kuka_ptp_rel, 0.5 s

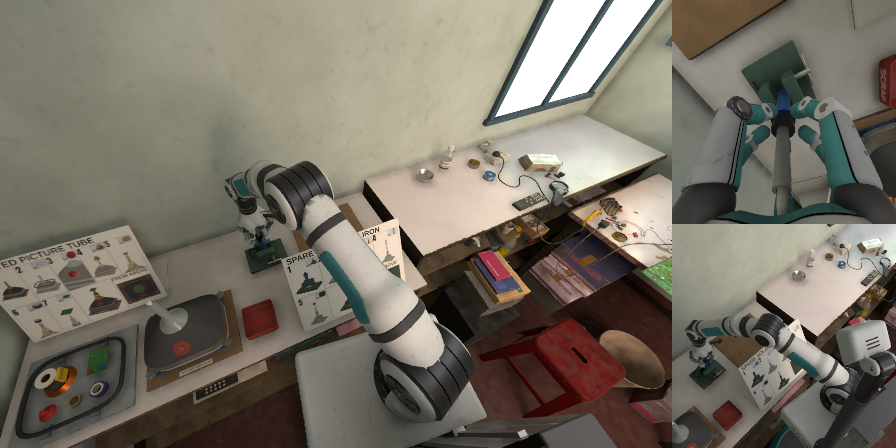R joints -26 58 69 0 53 -82, 662 294 155, 0 0 -100, -32 95 0, 37, tips 0 -26 147, 25 -8 146, 16 22 147, -15 22 147, -26 -8 147. Torso joints 761. Base. Camera 17 168 942, 61 -17 -77, -27 -96 0

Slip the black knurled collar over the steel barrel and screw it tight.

PTP_REL {A1 0.03, A2 0.02, A3 -0.09, A4 -0.05, A5 0.21, A6 2.37}
GRIP(26.1)
SET_thumb({thumb_x 0.0, thumb_y 5.3, thumb_z 0.0})
SET_index({index_x -7.1, index_y 2.0, index_z 0.0})
SET_middle({middle_x -4.9, middle_y -6.0, middle_z -0.2})
SET_ring({ring_x 3.0, ring_y -5.1, ring_z 0.0})
SET_little({little_x 6.0, little_y 1.9, little_z 0.0})
